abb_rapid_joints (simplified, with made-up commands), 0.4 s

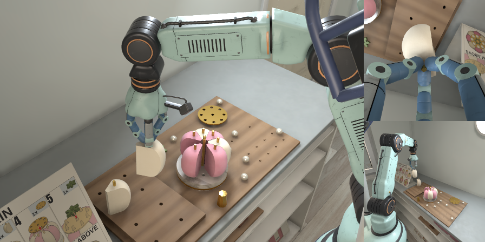R joints -32 15 77 -4 80 -48, 431 258 313, 0 1 -100, 16 99 1, 2, tips 0 -10 146, 8 5 146, -7 4 146. Torso joints 269. Base. Camera -87 742 970, 50 -58 -65, -75 -67 2
MoveAbsJ [-32.1,15.3,77.4,-4.2,80.1,-48.4], v10, fine, tool0;
g_MoveTo 2.4;
Set_thumb [0.0,-10.1,145.6];
Set_index [7.8,4.5,145.7];
Set_middle [-7.5,4.2,145.5];
Set_torso [269.2];
Set_base [0.0,0.0,0.0];

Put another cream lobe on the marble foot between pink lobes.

MoveAbsJ [-25.8,8.6,85.8,-3.5,77.9,-15.0], v200, fine, tool0;
g_MoveTo 0.0;
Set_thumb [0.0,1.5,139.5];
Set_index [-6.6,-3.5,136.0];
Set_middle [7.3,-4.4,135.6];
